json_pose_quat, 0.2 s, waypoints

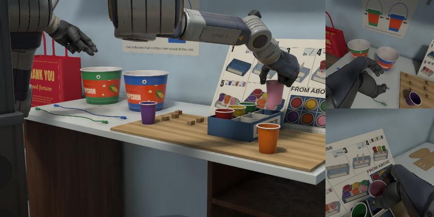R 722 -7 157, 43 57 -71, 80 -60 0, 37, tips 15 10 125, 15 81 125, 6 44 72, -10 40 63, -21 39 57. L 427 497 231, 49 -51 -71, -72 -69 0, 28, tips 15 -25 124, 23 -68 126, 7 -69 125, -10 -40 66, -21 -39 59. Base. Camera -352 -739 319, 65 74 -19, 75 -66 -1
{"right": {"position": [0.722, -0.007, 0.157], "rotation": [0.171, -0.827, -0.412, -0.343], "gripper": 0.037, "thumb": [0.015, 0.010, 0.125], "index": [0.015, 0.081, 0.125], "middle": [0.006, 0.044, 0.072], "ring": [-0.010, 0.040, 0.063], "little": [-0.021, 0.039, 0.057]}, "left": {"position": [0.427, 0.497, 0.231], "rotation": [0.149, 0.850, -0.363, 0.351], "gripper": 0.028, "thumb": [0.015, -0.025, 0.124], "index": [0.023, -0.068, 0.126], "middle": [0.007, -0.069, 0.125], "ring": [-0.010, -0.040, 0.066], "little": [-0.021, -0.039, 0.059]}, "base": [0.000, 0.000, 0.000]}

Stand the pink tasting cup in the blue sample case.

{"right": {"position": [0.722, 0.013, 0.152], "rotation": [0.174, -0.822, -0.422, -0.340], "gripper": 0.035, "thumb": [0.015, 0.012, 0.125], "index": [0.015, 0.081, 0.126], "middle": [0.006, 0.044, 0.071], "ring": [-0.010, 0.040, 0.065]}, "left": {"little": [-0.022, -0.039, 0.059]}}
